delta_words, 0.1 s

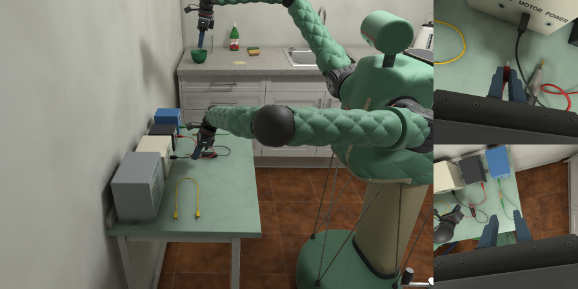R -81 362 1558, -20 98 1, 4 0 100, 28. L -106 763 1224, -43 90 -2, -5 0 100, 11. Camera 816, -1 50 87, 100 2 0

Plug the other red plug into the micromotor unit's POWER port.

R right 1 up 1 L left 12 up 24 away 22 cw 2 tipleft 1 close 11
